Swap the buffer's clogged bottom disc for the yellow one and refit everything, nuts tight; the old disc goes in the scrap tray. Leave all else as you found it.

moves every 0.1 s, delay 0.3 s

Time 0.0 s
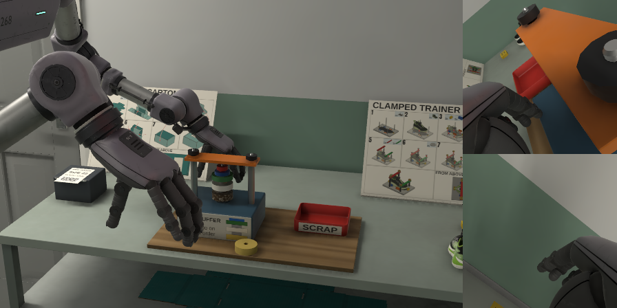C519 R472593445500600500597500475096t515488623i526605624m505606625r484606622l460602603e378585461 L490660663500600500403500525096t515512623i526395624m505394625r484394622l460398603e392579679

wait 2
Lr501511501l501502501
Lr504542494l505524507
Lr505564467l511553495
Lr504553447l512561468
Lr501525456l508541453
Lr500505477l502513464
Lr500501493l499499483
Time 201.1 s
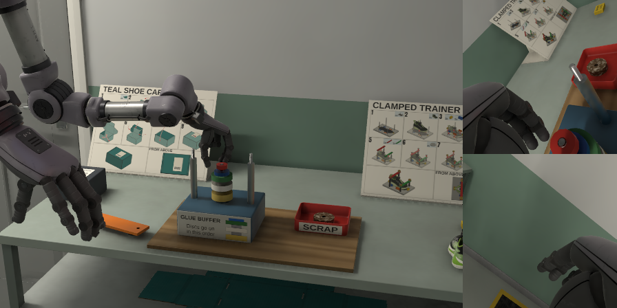C519 R439594450500600500597500476096t515488623i526605624m505606625r484606622l460602603e345585464 L487642641500600501419501441037t515477624i524420626m505429625r489460566l473462560e386600632

L505500539i500501500
L479500539
L461502514
L466501491t489490499
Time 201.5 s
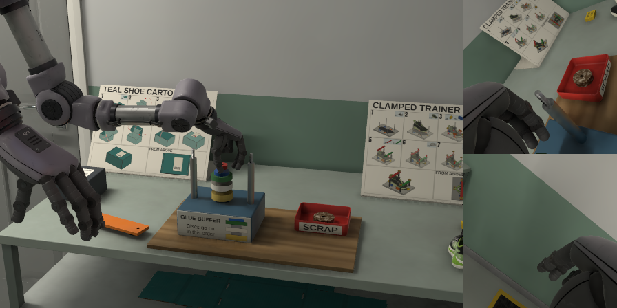C519 R439593450500600500597500475096t515488623i526605624m505606625r484606622l460602603e344585464 L499643640500600500419500441033t516478625i523430625m505429625r489460566l473462560e396598632

L495500463
L522500461t500499500
L537501482i499510499
L531502509i499507499
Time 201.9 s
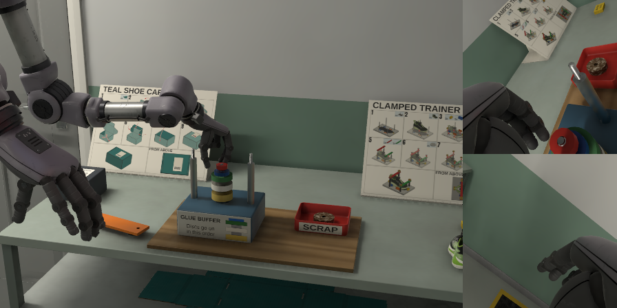C519 R439594450500600500597500475096t515488623i526605624m505606625r484606622l460602603e345585464 L486643642500600501419501441036t514478625i523424626m505429625r489460566l473462560e386600632

L505500538i500501500
L479499538
L461501515t494497499i500499500
L467501491t489490498
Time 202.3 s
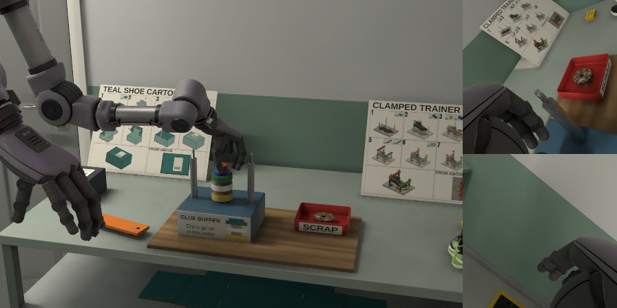C519 R439593450500600500597500475096t515488623i526605624m505606625r484606622l460602603e344585464 L499643640500600500419500441033t516478625i523430625m505429625r489460566l473462560e396598632

L496501463t497496499
L523500461t500499500
L538500481i499510499
L530501509t501501500i499507499
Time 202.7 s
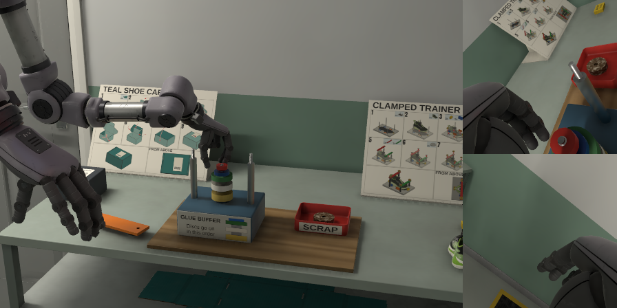C519 R439594450500600500597500475096t515488623i526605624m505606625r484606622l460602603e345585464 L486643643500600501419501441035t514477624i523425626m505429625r489460566l473462560e386600632

L504500538i500501500
L478500538
L462501515t494497500
L467501491t493490499
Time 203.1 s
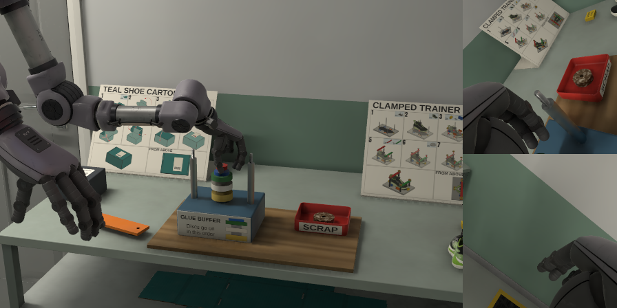C519 R439593450500600500597500475096t515488623i526605624m505606625r484606622l460602603e344585464 L498643641501600499419500441036t521480625i523430625m505429625r489460566l473462560e396598632

L496501463t497495500
L522501461t499499500
L537501482i499511499
L530501510t501501500
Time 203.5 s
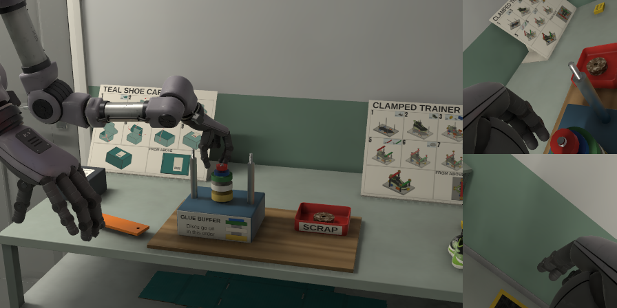C519 R439594450500600500597500475096t515488623i526605624m505606625r484606622l460602603e345585464 L486643642500600501419501441036t515478624i523424626m505429625r489460566l473462560e386600632

L505499539i500501500
L478499538
L461502515t494497499
L467501491t489490499
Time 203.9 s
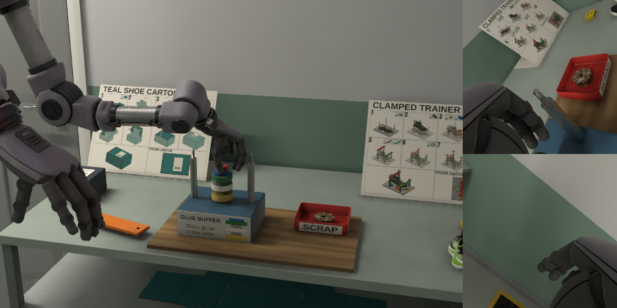C519 R439593450500600500597500475096t515488623i526605624m505606625r484606622l460602603e344585464 L498643641501600499419500441036t521480625i523430625m505429625r489460566l473462560e396598632

L495500463
L522500460t500499500
L538500482i499511499
L531501509t501501500
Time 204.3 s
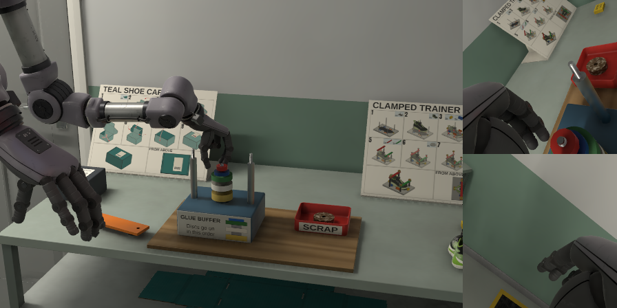C519 R439594450500600500597500475096t515488623i526605624m505606625r484606622l460602603e345585464 L486643643500600501419501441035t514477624i523425626m505429625r489460566l473462560e386600632

L504500538i500501499
L478500538i500499500
L462501514i500499500
L465501493t486494499
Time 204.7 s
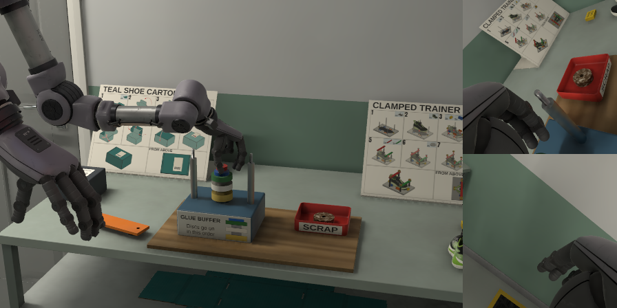C519 R439593450500600500597500475096t515488623i526605624m505606625r484606622l460602603e344585464 L498643640500600500419500441033t516478624i523430626m505429625r489460566l473462560e396598632

L495500466
L523500461t499499500
L538500481t501500500i499510499
L536500497i499510498
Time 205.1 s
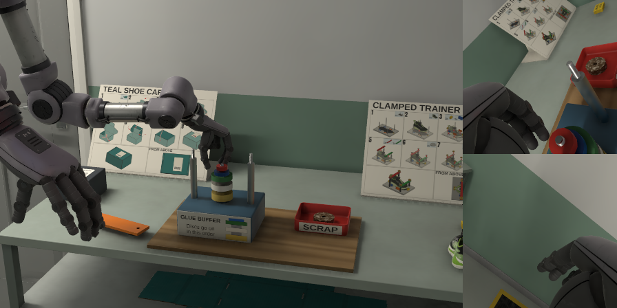C519 R439594450500600500597500476096t515488623i526605624m505606625r484606622l460602603e345585464 L487643641500600501419501441038t514477624i524420626m505429625r489460566l473462560e386600632

L506500513i500503499
L480502515i500500501
L480503506i500498501
hold
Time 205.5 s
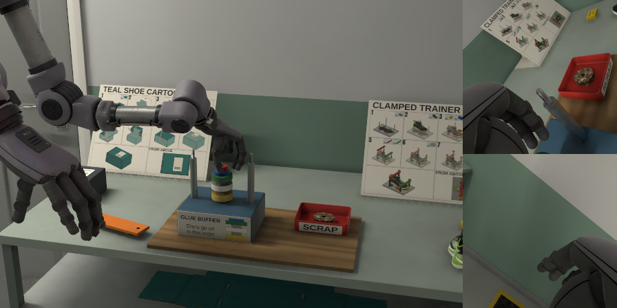C519 R439593449500600500597500475096t515488623i526605624m505606625r484606622l460602603e344585464 L499643638500600500419500441033t515477624i523430625m505429625r489460566l473462560e396598629

L501498500
hold
Lt500499500i500503500m500502500
Lt500496500i499506500m500505500
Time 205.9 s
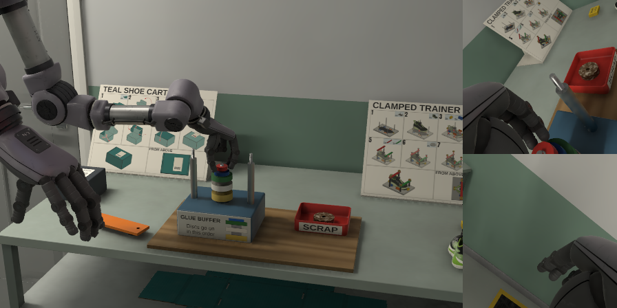C519 R439593450500600500597500475096t515488623i526605624m505606625r484606622l460602603e344585464 L493644641500600500419500441033t515477624i523429626m505429625r489460566l473462560e391599632

hold
Lt500496500i499506500m500505500
Lt500501500i499506500m500505500
Li500501500m500505500
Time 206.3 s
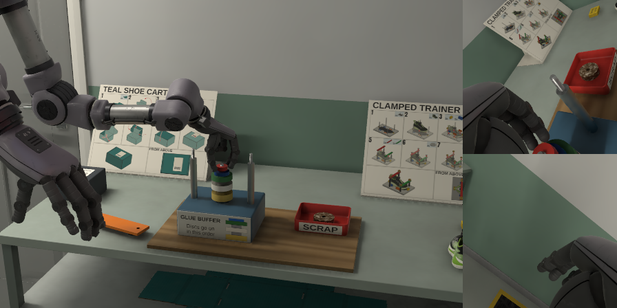C519 R439593450500600500597500475096t515488623i526605624m505606625r484606622l460602603e344585464 L493644640500600500419500441028t515475624i522433626m505432625r489460566l473462560e391599632

Lt501490498i500506498m500504498l500500499
Lt503472491i499513495m500511495r500499498l500500497
Lt504463485i498519492m500516491r500500497
Lt503470489i499516494m500514493
L500500501500503500500t502470489i499518494m500516493r500500497l500500498
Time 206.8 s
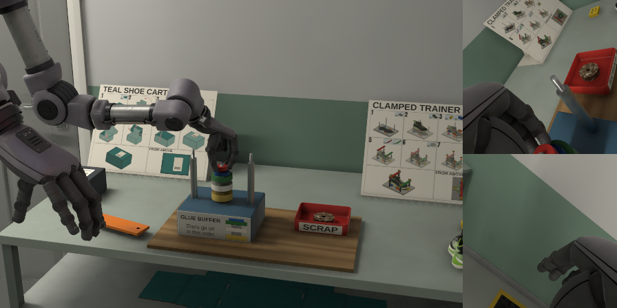C519 R439593450500600500597500475096t515488623i526605624m505606625r484606622l460602603e344585464 L493644640500600500419500441022t515473624i522437625m505436625r489460565l473462559e391599632

L500500501500510500500t502469488r500500497l500500498
L499501501500517500500t503466486i498519493m500517492l500500498
L499501501500520500500t503461482i498521491m500518491r500500497l500500498
L500501501500520500500t502459480i498523490m500519490l500499498
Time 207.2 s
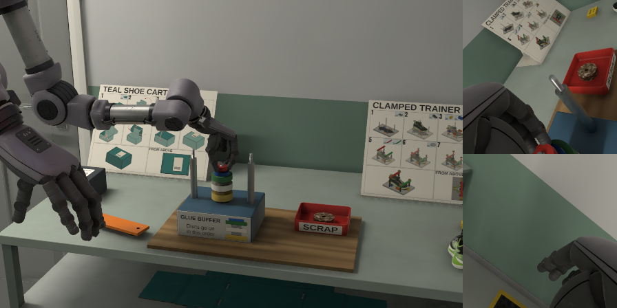C519 R439593450500600500597500475096t515488623i526605624m505606625r484606622l460602603e344585464 L493644640500600500416500446020t516472624i522437625m505437625r489460561l473462556e390599633

L500501500500515500500m500518491r500499497l500499498
L500501500500510500500t498460480l500499498
L500501500500508500500t496460480r500499498l500499498
L500500500500497500500
